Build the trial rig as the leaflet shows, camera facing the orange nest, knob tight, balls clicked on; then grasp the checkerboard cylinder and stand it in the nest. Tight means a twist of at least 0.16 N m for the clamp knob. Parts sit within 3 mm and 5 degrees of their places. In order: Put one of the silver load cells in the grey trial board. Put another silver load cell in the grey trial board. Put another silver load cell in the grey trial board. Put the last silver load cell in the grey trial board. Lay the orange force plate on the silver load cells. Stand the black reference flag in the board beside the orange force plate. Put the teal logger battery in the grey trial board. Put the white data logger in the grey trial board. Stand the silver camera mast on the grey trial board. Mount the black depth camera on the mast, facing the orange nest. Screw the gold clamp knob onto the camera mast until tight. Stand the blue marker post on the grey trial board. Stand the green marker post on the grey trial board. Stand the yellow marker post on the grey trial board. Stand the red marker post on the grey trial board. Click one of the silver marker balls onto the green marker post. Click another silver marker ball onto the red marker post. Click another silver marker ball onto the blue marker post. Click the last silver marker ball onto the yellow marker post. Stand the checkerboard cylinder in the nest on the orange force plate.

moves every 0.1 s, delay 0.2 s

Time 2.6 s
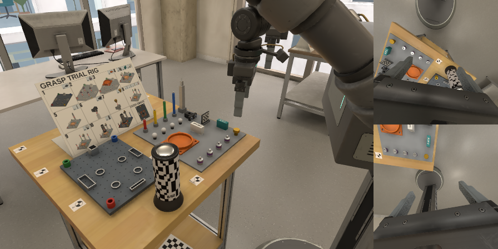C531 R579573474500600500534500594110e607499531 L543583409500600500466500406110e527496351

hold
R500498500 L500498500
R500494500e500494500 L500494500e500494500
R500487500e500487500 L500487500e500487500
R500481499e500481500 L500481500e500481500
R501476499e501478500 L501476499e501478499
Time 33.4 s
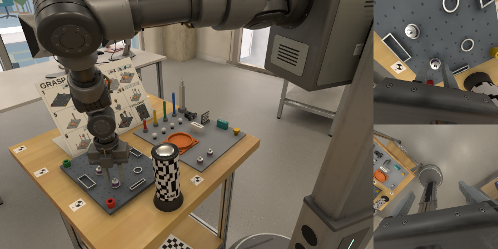C531 R631532500500600500594500534110e692458516 L448641398500600500600500506033e456518366

L531494537
L539497534
L545498530
L548498526
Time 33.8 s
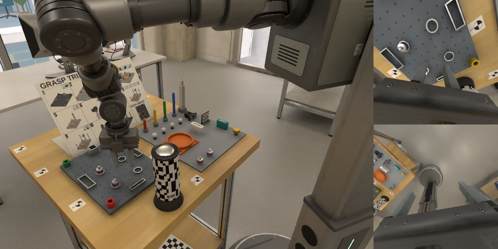C531 R631532500500600500594500534110e692458516 L458636412500600500600500506044e453520373

L550499523
L550499521e495515537
L550499520500500500500e496517542
L550499519e498518549
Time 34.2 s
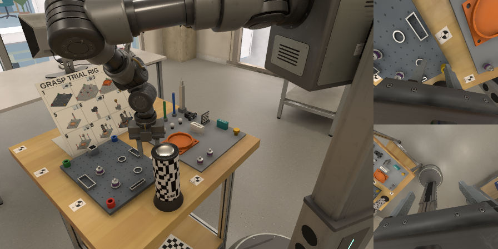C531 R631532500500600500594500534110e692458516 L475636422500600500600500507044e452525382

L552499516
L551498516
L551499514
L552501514e521526576
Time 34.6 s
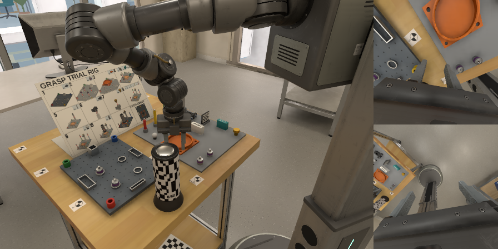C531 R631532500500600500594500534110e692458516 L497635430500600500600500507044e451532402

L546503512
L538505511
L527508506
L517509503
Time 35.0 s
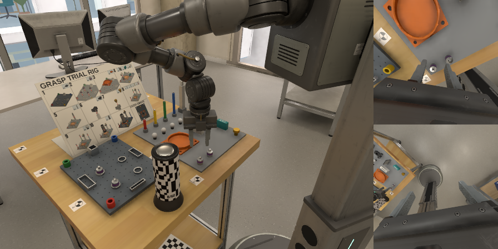C531 R631532500500600500594500534110e692458516 L518636435500600500600500506044e460543431

L508508501
L502505500
hold
hold
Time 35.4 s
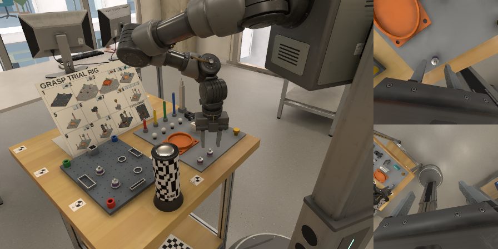C531 R631532500500600500594500534110e692458516 L526639437500600500600500506044e467549443

hold
L501500500
L500501500
L499506499
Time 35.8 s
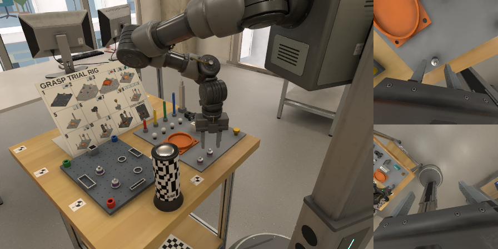C531 R631532500500600500594500534110e692458516 L526640437500600500600500507044e467550442

L499512499
L499515499
L499514500
L499510500
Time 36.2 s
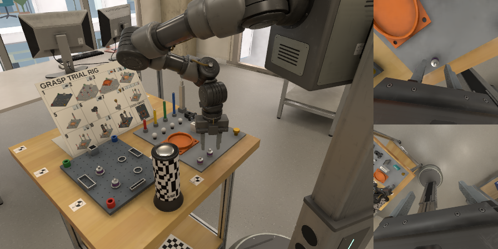C531 R631532500500600500594500534110e692458516 L526643437500600500600500507044e467552439

L500505500
hold
L501500500
L501500500500500500460
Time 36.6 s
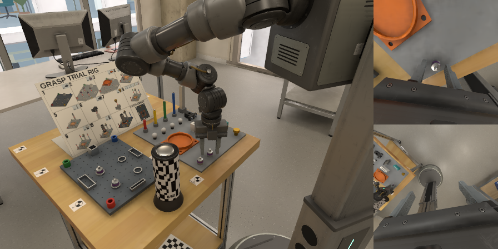C531 R631532500500600500594500534110e692458516 L526647437500600500600500507044e467554437

L500500500500500500460
L500500500500500500460
L500500500500500500470
hold
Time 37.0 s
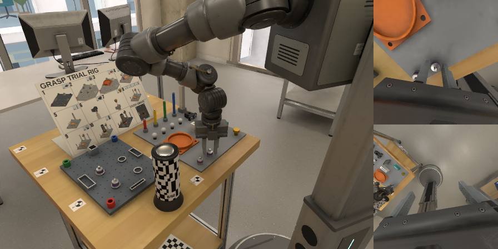C531 R631532500500600500594500534110e692458516 L526647437500600500600500507023e467554437

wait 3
L500495500
L500489500
L500486500
L500487500
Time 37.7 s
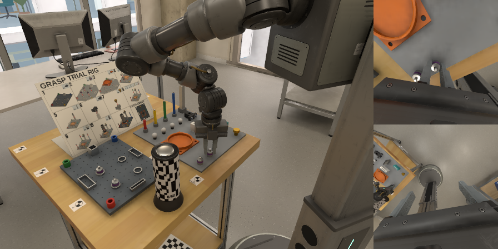C531 R631532500500600500594500534110e692458516 L526645437500600500600500507020e466553438

L500491500
L500495500
hold
hold
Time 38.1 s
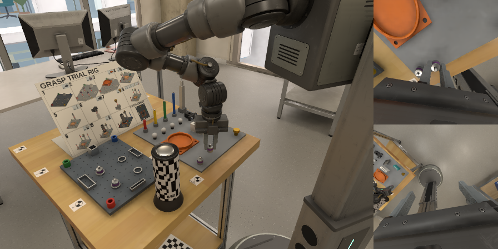C531 R631532500500600500594500534110e692458516 L526641437500600500600500507020e467551441

hold
hold
hold
L501500499
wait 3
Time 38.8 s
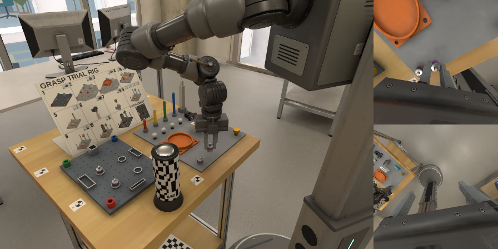C531 R631532500500600500594500534110e692458516 L526641437500600500600500507020e467551441

L492499499
L482498498
L467497496e474480457
L455497495e471473443
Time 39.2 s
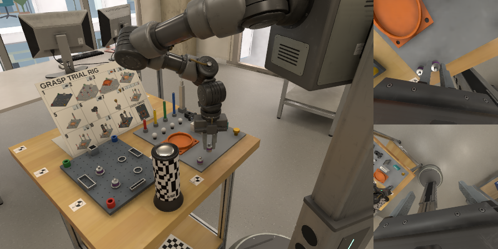C531 R631532500500600500594500534110e692458516 L524640437500600500600500506020e466550439

L448496494e472469435
L446495493e481470439
L446495494
L446495494
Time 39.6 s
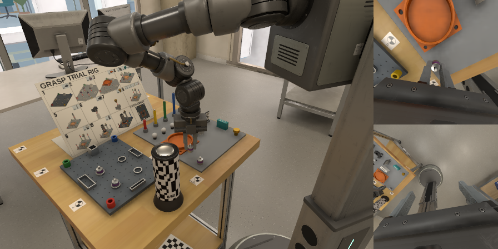C531 R630532500500600500594500534110e692458516 L502639434500600500600500507020e453537412

L447495494
L446495494
L445496494
L446496494
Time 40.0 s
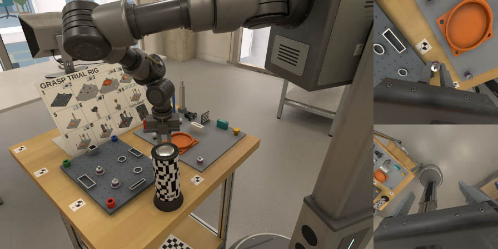C531 R631532500500600500594500534110e692458516 L482637432500600500600500507020e451530397

L445497494
L448498495
L456502495
L466506496
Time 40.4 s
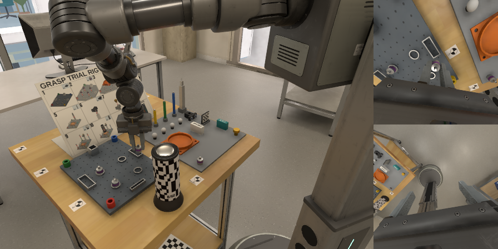C531 R631532500500600500594500534110e692458516 L459636430501600500600499506020e451525386

L479511498
L490512499
L497509499
L500505500
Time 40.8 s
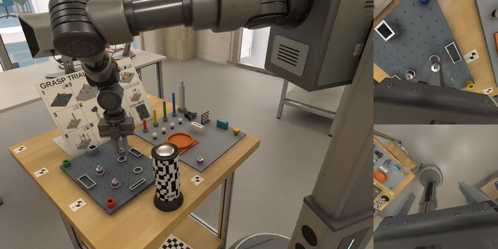C531 R631532500500600500594500534110e692458516 L446640428500600500600500507020e451525386

hold
hold
hold
L500503500
L500506501
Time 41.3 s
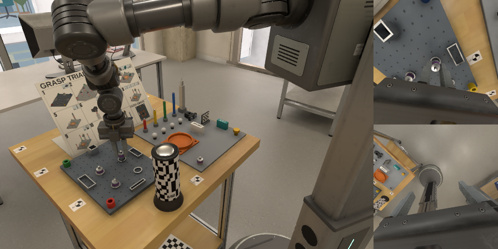C531 R631532500500600500594500534110e692458516 L446641429500600500600500506020e451526387

L501508501e499500508
L501508500e499500508
L501506500e500502503
L501503499
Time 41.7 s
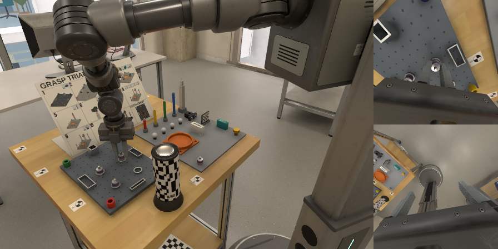C531 R631532500500600500594500534110e692458516 L446643429500600500600500507020e451527389

L501502499
hold
hold
L501502499500500500514
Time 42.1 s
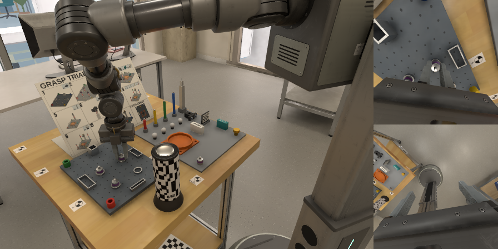C531 R631532500500600500594500534110e692458516 L446645429500600500600500507020e451527390

L501502499500500500513
hold
hold
L500500500
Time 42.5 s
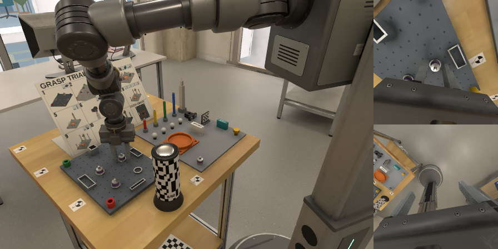C531 R631532500500600500594500534110e692458516 L446645429500600500600500507034e451527390

hold
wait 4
L500492500
L501484500
L503480500
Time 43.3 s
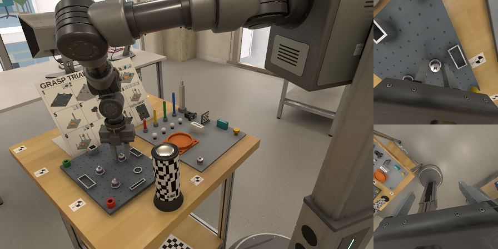C531 R631532500500600500594500534110e692458516 L446645429500600500600500507033e451528390

L509481500
L523484500
L539489499500500499511
L549493498
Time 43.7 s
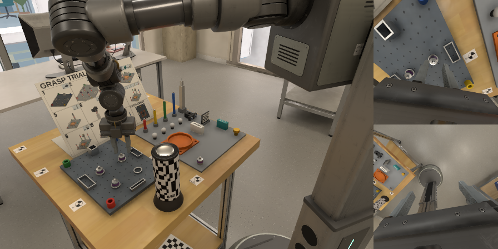C531 R631532500500600500594500534110e692458516 L450636429500600500600500507033e451524385

L555497498
L556499499
L557500499
L557501498e498511526
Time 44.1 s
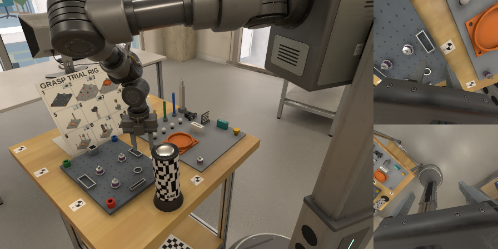C531 R631532500500600500594500534110e692458516 L469635428500600500600500507044e451524384

L556501498
L555500499
L556502498
L551504498
